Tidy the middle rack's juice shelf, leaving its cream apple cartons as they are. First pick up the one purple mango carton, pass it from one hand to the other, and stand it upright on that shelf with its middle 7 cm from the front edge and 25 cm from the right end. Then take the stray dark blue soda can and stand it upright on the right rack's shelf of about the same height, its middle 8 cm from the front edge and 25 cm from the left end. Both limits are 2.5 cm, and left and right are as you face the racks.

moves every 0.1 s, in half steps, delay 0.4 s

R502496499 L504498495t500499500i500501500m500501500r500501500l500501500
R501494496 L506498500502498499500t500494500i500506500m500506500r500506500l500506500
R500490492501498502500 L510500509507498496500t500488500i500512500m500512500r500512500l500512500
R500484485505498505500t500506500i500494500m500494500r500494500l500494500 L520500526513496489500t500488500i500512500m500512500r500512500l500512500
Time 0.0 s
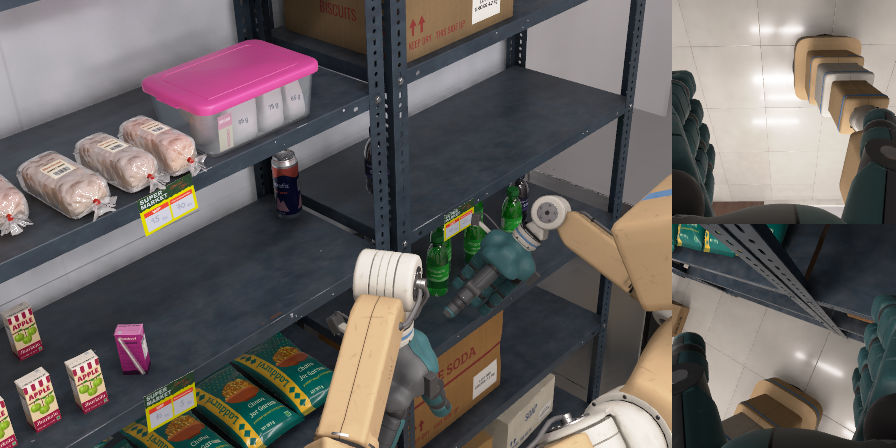C532 R546799646432573489533543584156t500404681i543593684m514593684r486593684l457593684e649778599 L503730475500600500572500570156t500597680i543407683m514407683r486407683l457407683e490701402

R500476479506498508500t500511500i500489500m500489500r500489500l500489500 L531498544519490483500t500490500i500511500m500511500r500511500l500511500
R496468470506496508500t500511500i500489500m500489500r500489500l500489500 L541494561525486476500t500490499i500511500m500511500r500511500l500511500
R492462460507494510500t500510499i500489500m500489500r500489500l500489500 L548488574531484471500t500490500i500511500m500511500r500511500l500511500
R490454454510492515500t500509499i500489500m500489500r500489500l500489500 L551480577532484467500t500490500i500511500m500511500r500511500l500511500
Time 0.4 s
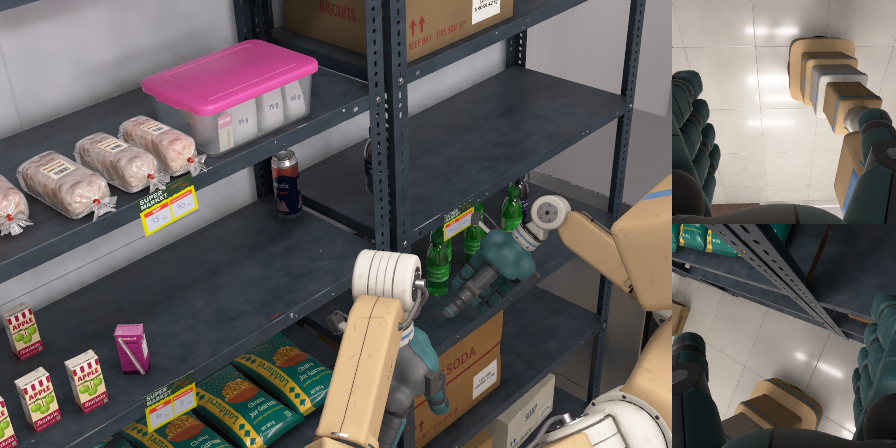C532 R546798645432572489532543585156t500404681i543593684m514593684r486593684l457593684e649778599 L504730478503600504571495571148t500589681i543415684m514415684r486415684l457415684e491701402

R491448450512490516500t500509499i500489499m500489499r500489499l500489499 L552472575531484465500t500490500i500511500m500511500r500511500l500511500
R492444448512490516500t500510499i500490499m500490499r500490499l500490499 L553464571529484462500t500490500i500511500m500511500r500511500l500511500
R490446447512492518500t500510500i500489500m500489500r500489500l500489500 L550458568528482460500t500490500i500511500m500511500r500511500l500511500
R488446447512492518500t500511500i500488500m500488500r500488500l500488500 L546452565526482458500t500490500i500511500m500511500r500511500l500511500
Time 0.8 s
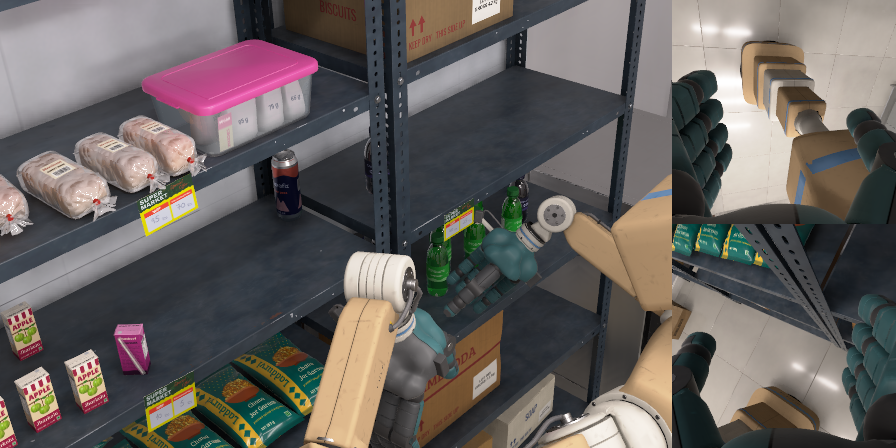C532 R544791638427568491526539588136t500417681i543579684m514579684r486579684l457579684e652780597 L513728493520595524559469574123t500577681i543429684m514429684r486429684l457429684e487706406

R485446448512490518500t500511500i500488500m500488500r500488500l500488500 L543446560525484457500t500490500i500511500m500511500r500511500l500511500
R482446451512490518500t500511500i500488500m500488500r500488500l500488500 L539440554523486456500t500490500i500511500m500511500r500511500l500511500
R478444454512490518500t500511500i500488500m500488500r500488500l500488500 L534436551521486456500t500490500i500505500m500505500r500505500l500505500
R475444458512490518500t500511500i500488500m500488500r500488500l500488500 L531432546519486455500t500490500i500505500m500505500r500505500l500505500
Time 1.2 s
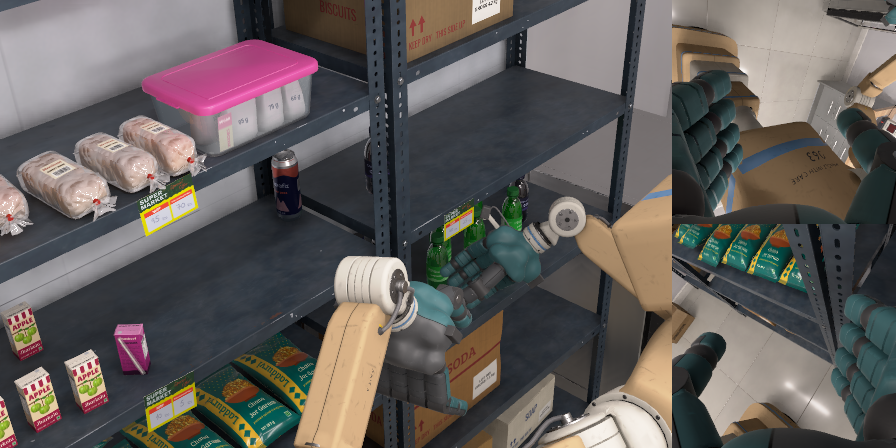C532 R541780626420559493516533593112t500427681i543565684m514565684r486565684l457565684e656782594 L524721509540580545537441572100t500567681i543442684m514442684r486442684l457442684e484712410

R472442461514490518500t500511500i500495500m500495500r500495500l500495500 L526430541517488455500t500489500
R471442463514490518500t500511500i500495500m500495500r500495500l500495500 L521426535517488453500t500494499i500505499m500505499r500505499l500505499
R468442464514490516500t500502500i500498500m500498500r500498500l500498500 L516424532515488452500t500499500i500502500m500502500r500502500l500502500
R466442466514490518500t500511498i500493499m500493499r500493499l500493499 L511424528513490452500t500499500i500501500m500501500r500501500l500501500
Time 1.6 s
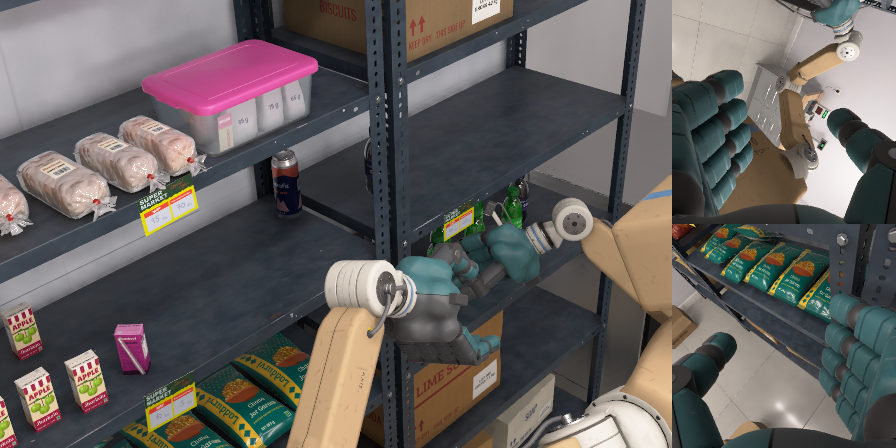C532 R536768616413549492506525597086t500439681i543551684m514551684r486551684l457551684e655784592 L532708522556556561507423564079t500557681i543452684m514452684r486452684l457452684e482718415

R464442465514492518500t500504500i500499500m500499500r500499500l500499500 L505424526513492452500t500489498i500504499m500504499r500504499l500504499
R465444467512492518500t500505500 L498424522512494451500t500497500i500499500m500499500r500499500l500499500
R466440466514490518500 L493424519510494451500t500495499i500501500m500501500r500501500l500501500
R468442466514490518500 L487424515510494451500t500502500i500498500m500498500r500498500l500498500
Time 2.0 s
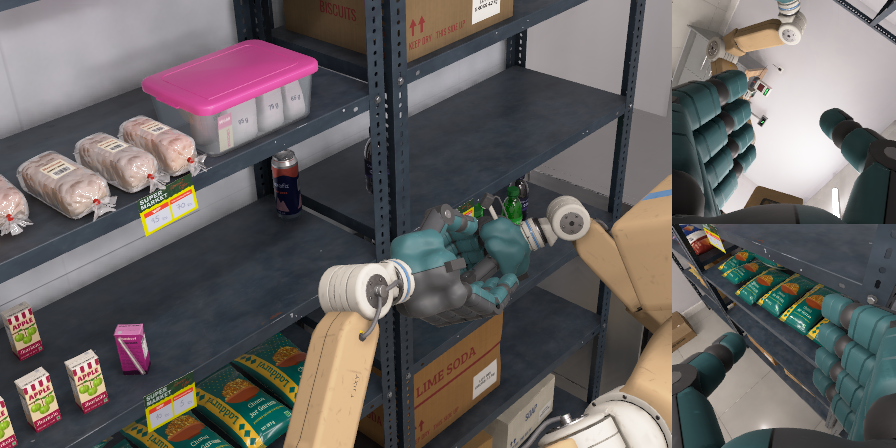C532 R529756608408538490496515599072t500447681i543545684m514545684r486545684l457545684e648786591 L535692530565528571475420555069t500551681i543456684m514456684r486456684l457456684e481722418

R468440466514492518500 L485426510510496451500
R469444469512492516500 L479428509510498451500
R471448471512492516500 L473432507510498451500
R475458476509494513500 L467436505508500450500
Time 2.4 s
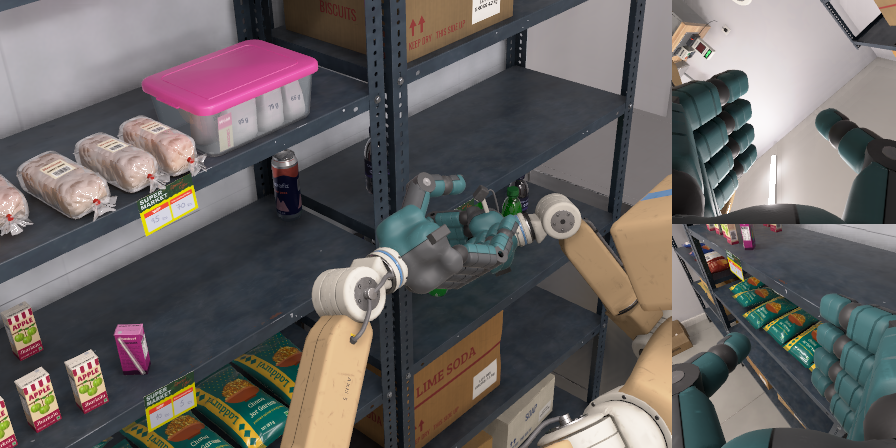C532 R520744600405527487488503599066t500452680i543544684m514544684r486544684l457544684e637787588 L534675535566498575445431547064t500546680i543457683m514457683r486457683l457457683e480728422

R483466481507494510500 L463438504508502450500
R489474487506496510500 L458440503507502452500
R496482493502498507500 L454444500507502452500
R499488496501498502500 L451450497508502450500
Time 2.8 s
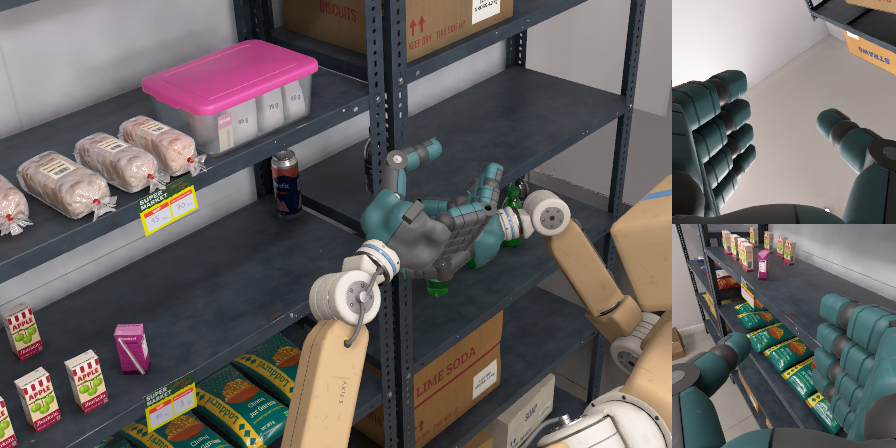C532 R513732594403517484482492598066t500453680i543544684m514544684r486544684l457544684e626786585 L528660538559470575423453543066t500547680i543455683m514455683r486455683l457455683e479733426

R503492497 L447456498508504450500
L443462496507504452500
L439466495509506453500
L437470495510506451500
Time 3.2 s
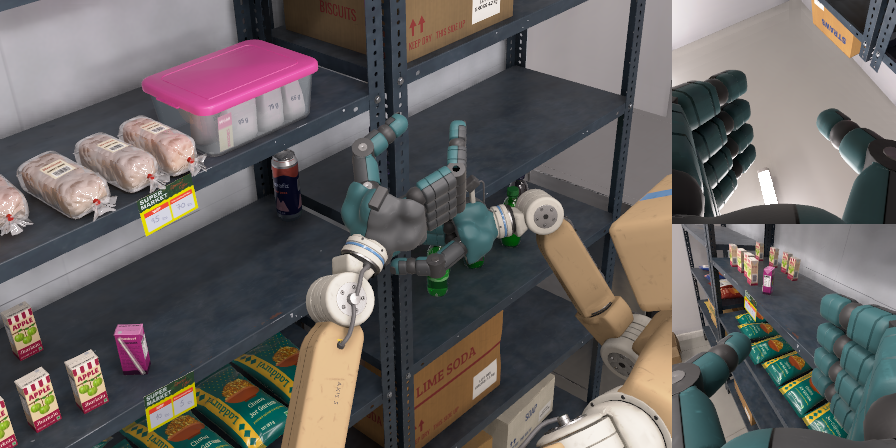C532 R510728591402512481480488597066t500453680i543544684m514544684r486544684l457544684e621786583 L517647538546448572412482543066t500548680i543455683m514455683r486455683l457455683e479738431

L435478496508506450500
L433484494507506452500
L429490493509506453500
L429496493511506453500
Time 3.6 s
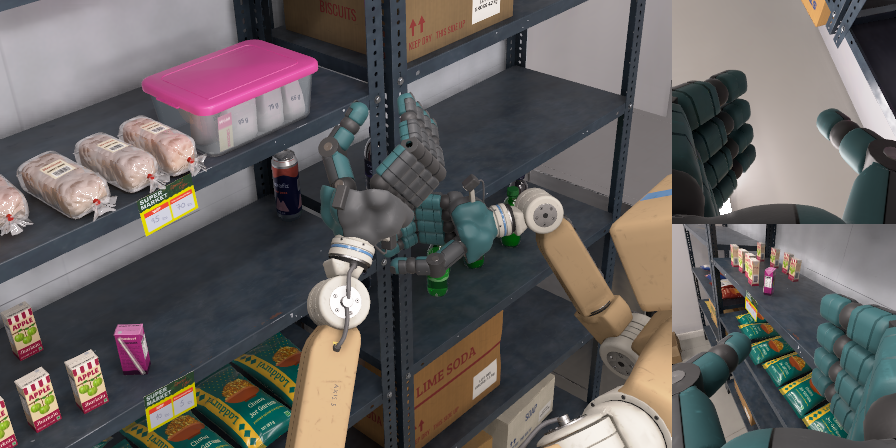C532 R510728591403512481480487597066t500453680i543544684m514544684r486544684l457544684e621785583 L503639538526430567413513547066t500548680i543455683m514455683r486455683l457455683e480744436

L429502495509508453500
L430508497509508453500
L430512497511508453500
L432518500511508453500
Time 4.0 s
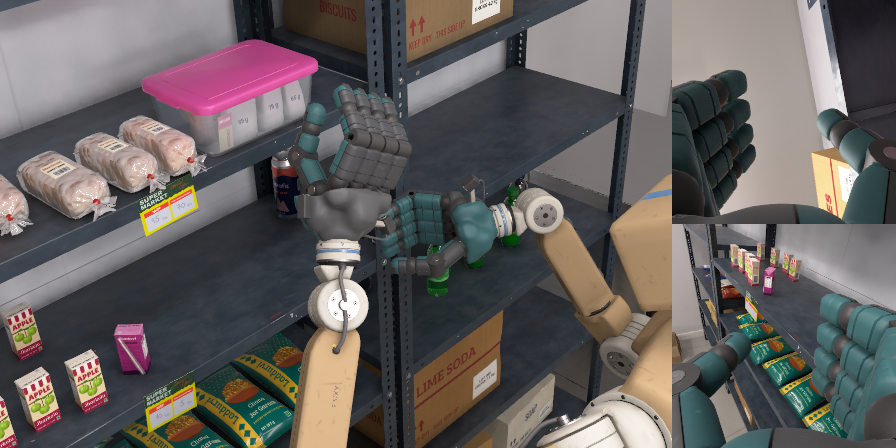C532 R510728591403512481480488597066t500453680i543544684m514544684r486544684l457544684e621785583 L487637538502421562425540553066t500548680i543455683m514455683r486455683l457455683e481749440

L434524500511506453500
L435532501511506453500
L437538501511508453500
L439542502511508453500
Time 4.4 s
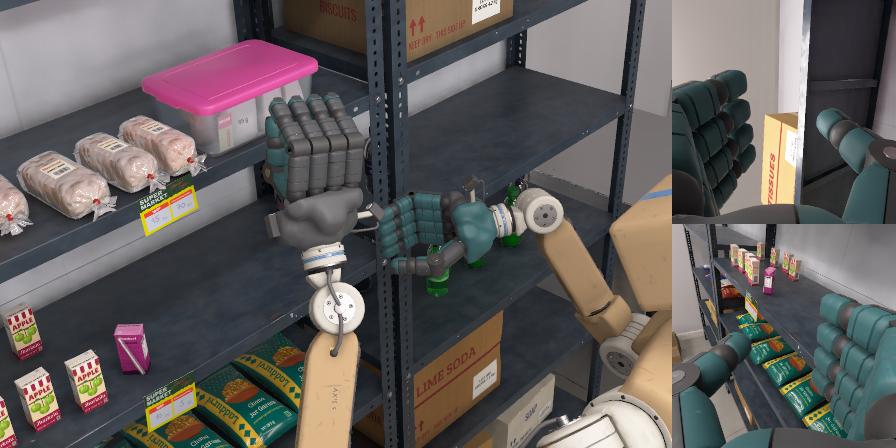C532 R510728591403512481480488597066t500453680i543544684m514544684r486544684l457544684e621785583 L470639537478421557447559561066t500548680i543455683m514455683r486455683l457455683e483753445

L441546502511506453500
L445554505511504453500
L448560506513504454500
L452564507513504454500
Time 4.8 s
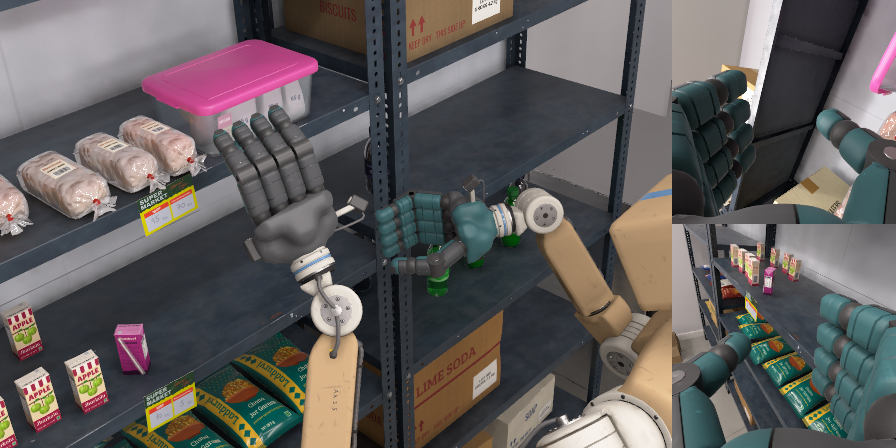C532 R510728591403512481480488597066t500453680i543544684m514544684r486544684l457544684e621785583 L454648538454429553475567569066t500548680i543455683m514455683r486455683l457455683e485758449

L457568507511504453500
L463572506511502453500
L467576507511502453500
L474580509512502451500
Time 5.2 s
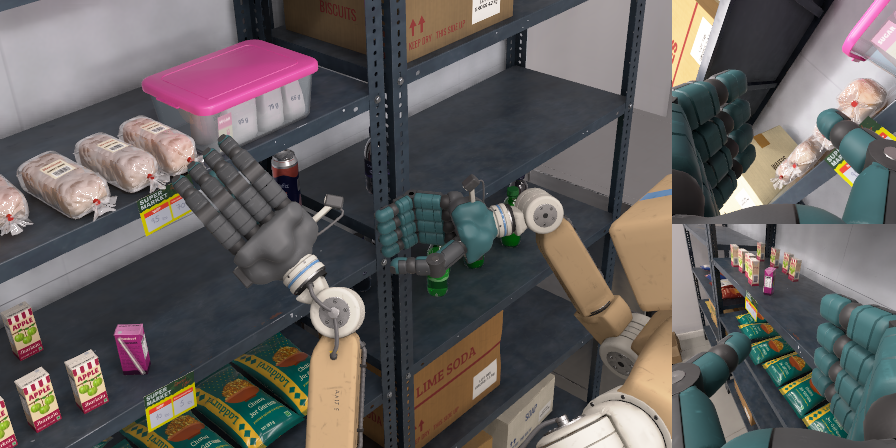C532 R510728591403512481480488597066t500453680i543544684m514544684r486544684l457544684e621785583 L441661539433444549502565576066t500548680i543455683m514455683r486455683l457455683e487763454

L478584511512500451500
L485586510511498453500
L491590510511498453500
L497592510509498453500
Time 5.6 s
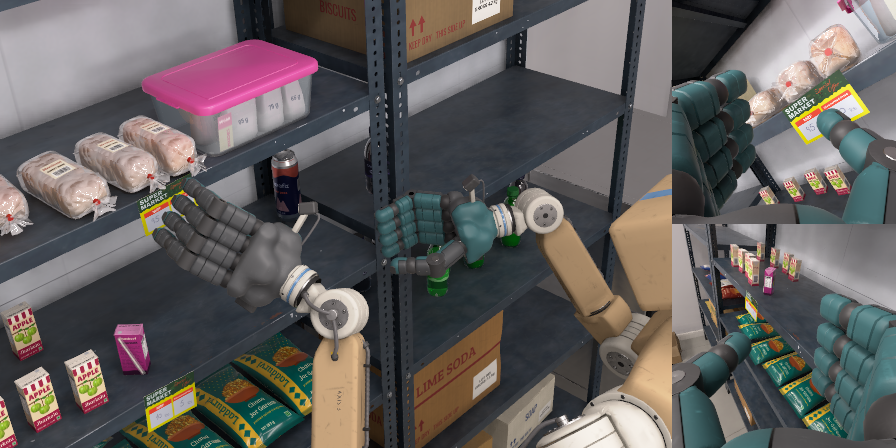C532 R510728591403512481480488597066t500453680i543544684m514544684r486544684l457544684e621785583 L432679541419466547525552581066t500548680i543455683m514455683r486455683l457455683e490767459

L504594507509496453500
L512594508509496453500
L518592509507494452500
L518584509505492454500
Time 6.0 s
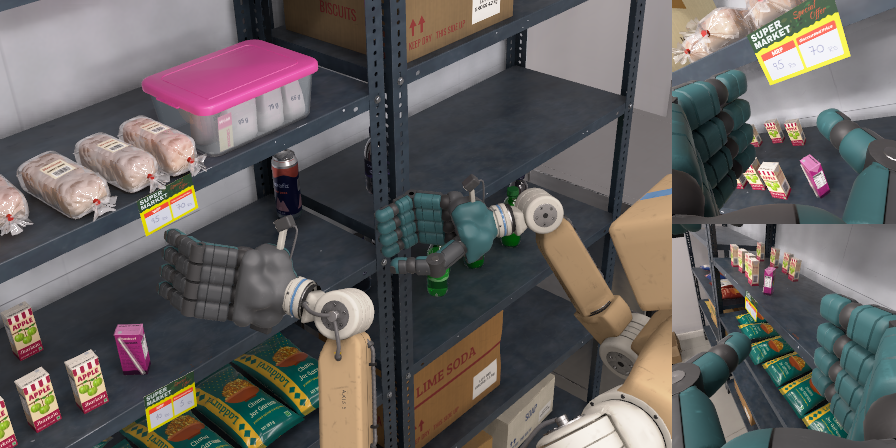C532 R510728591403512481480488597066t500453680i543544684m514544684r486544684l457544684e621785583 L428700543411493545540532586066t500548680i543455683m514455683r486455683l457455683e494771464

L513576512504488457500
L498564516502482463500
L478550519498476468500
L458536524495470472500
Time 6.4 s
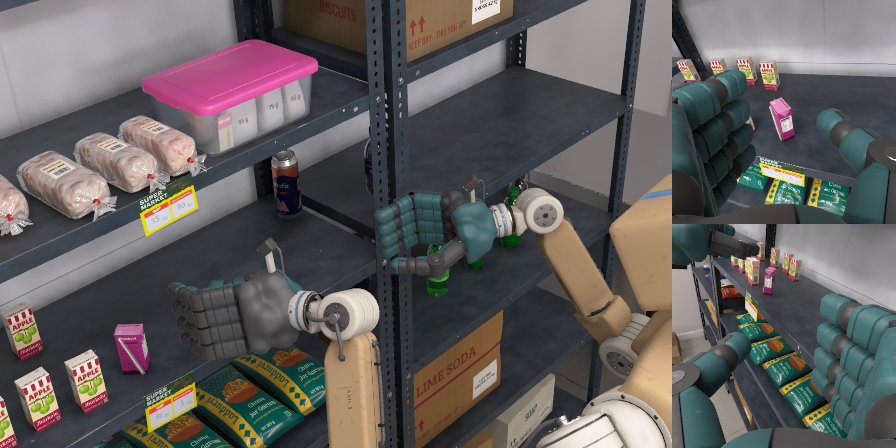C532 R510728591403512481480487597066t500453680i543544684m514544684r486544684l457544684e621785583 L430722545412522542545511589066t500548680i543455683m514455683r486455683l457455683e498774469

L444528528495466474500
L442520529494466478500
L449516525495470482500
L464508517497478489500
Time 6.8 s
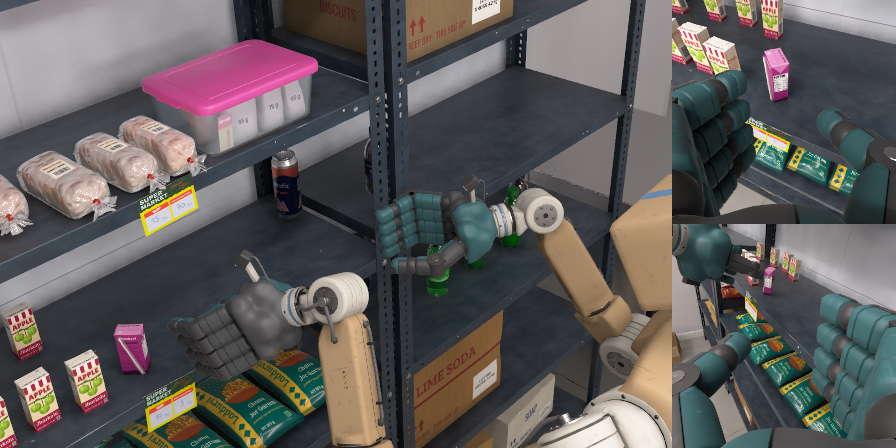C532 R510728591403512481480488597066t500453680i543544684m514544684r486544684l457544684e621785583 L427736549415545529532499595066t500548680i543455683m514455683r486455683l457455683e501773479

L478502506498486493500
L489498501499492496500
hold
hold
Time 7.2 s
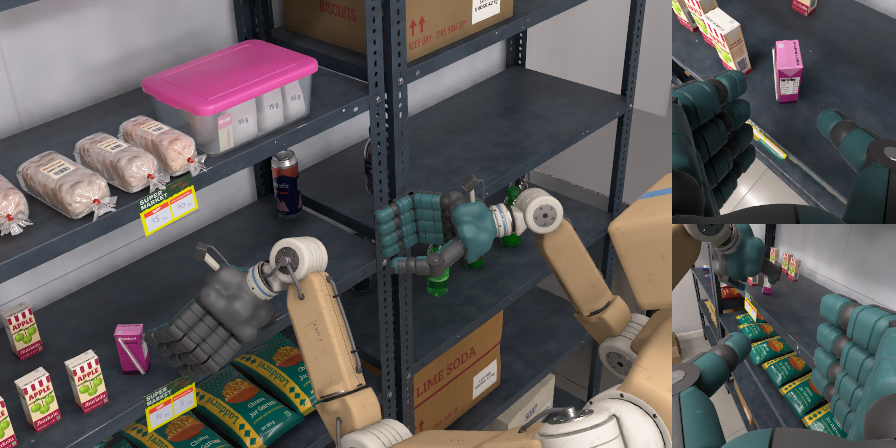C532 R510728591403512481480488597066t500453680i543544684m514544684r486544684l457544684e621785583 L415742555420559507508499600066t500548680i543455683m514455683r486455683l457455683e499759493

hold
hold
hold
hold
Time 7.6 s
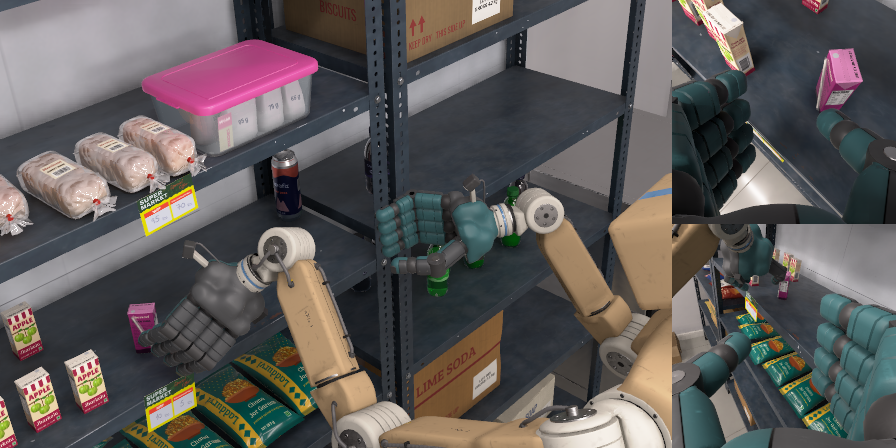C532 R510728591403512481480488597066t500453680i543544684m514544684r486544684l457544684e621785583 L412743555422562502503500600066t500548680i543455683m514455683r486455683l457455683e498753497

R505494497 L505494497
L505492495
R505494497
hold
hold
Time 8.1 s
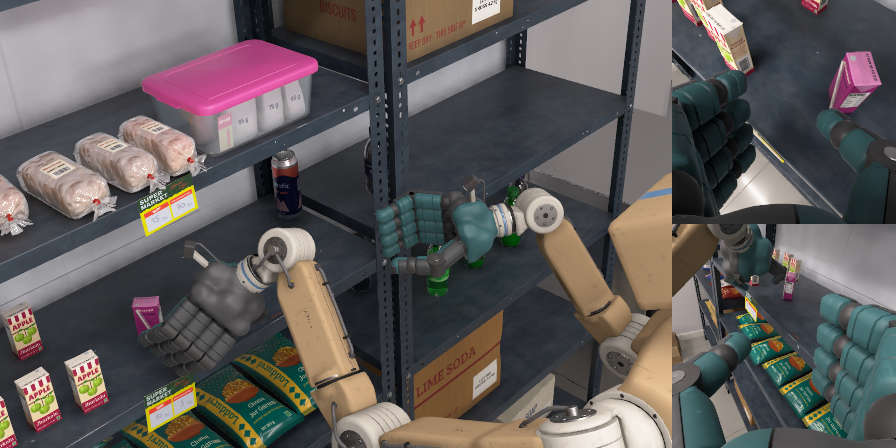C532 R510728591403512481480488597066t500453680i543544684m514544684r486544684l457544684e621785583 L412743555421562503503500600066t500548680i543455683m514455683r486455683l457455683e498754497

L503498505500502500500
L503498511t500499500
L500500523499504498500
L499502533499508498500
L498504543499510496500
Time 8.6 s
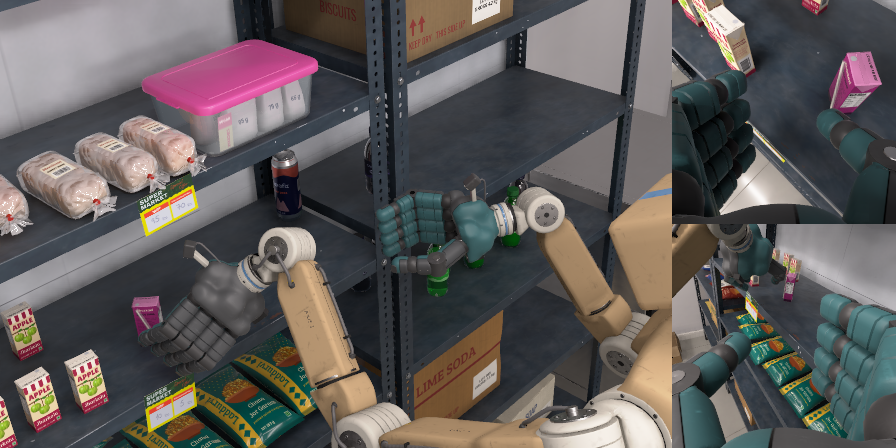C532 R510727591403512481480488597066t500453680i543544684m514544684r486544684l457544684e621785584 L412743555421562503503500600066t500548680i543455683m514455683r486455683l457455683e498754497

L497504549501510496500
L497504549501510496500
L493506548501510496500
L486502542501510496500
